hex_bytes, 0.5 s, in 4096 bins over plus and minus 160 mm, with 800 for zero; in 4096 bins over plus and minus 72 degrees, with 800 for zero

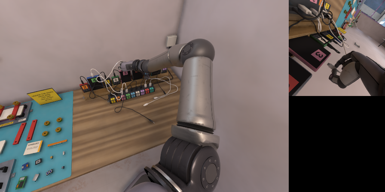R -129 446 608, -36 32 87, -92 2 -39, 2, tips 15 28 90, 15 47 92, 6 38 51, -8 36 46. Base. Head -45 51. Camera 1488, 0 78 63, 100 0 0

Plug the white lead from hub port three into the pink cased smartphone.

8277FD8037F27FF7FDFFF800800800800800800800800800800800800800800800800800
